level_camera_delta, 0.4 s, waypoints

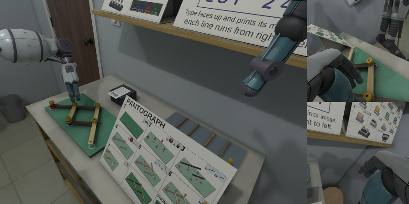R 192 87 174, 0 100 -1, 100 0 7, 119, tips 21 -14 152, 30 130 154, 6 130 155. L -391 507 732, 4 100 -7, -55 8 83, 32, tips 22 -32 153, 33 -84 154, 9 -84 154. Base. Camera 609, 3 58 81, 100 -6 0

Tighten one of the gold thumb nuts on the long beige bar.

R500500500500500500500t500500500 L515487499502443500499t501500500i500500500m500500500 B500500500
